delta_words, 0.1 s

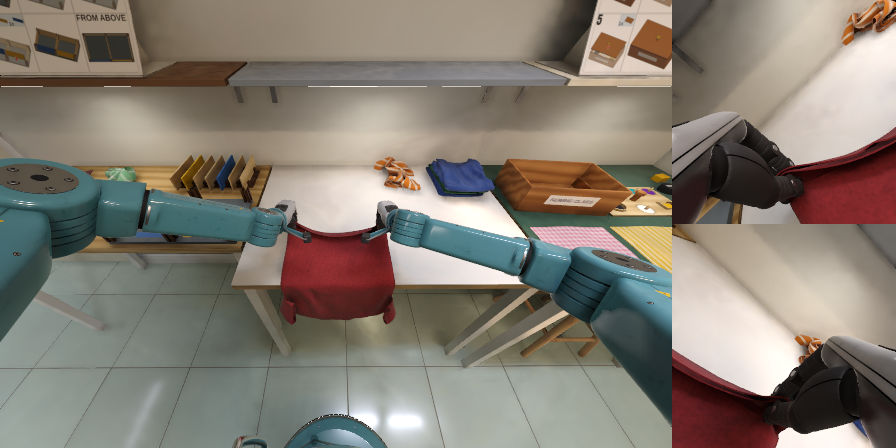R 135 492 469, 0 96 28, 1 -28 96, 0, tips 17 41 125, 21 53 126, 5 46 124. L -133 491 472, 0 96 28, -1 28 -96, 0, tips 18 -44 124, 22 -54 127, 4 -44 124. Base. Head 0 46. Camera 1339, 0 72 70, 100 0 0

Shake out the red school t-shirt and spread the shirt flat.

R down 1 away 1 tipaway 0t502533483i498476489m500492495 L down 1 away 1 tipaway 0t500470484i497524489m500507496 B557500499 E500499
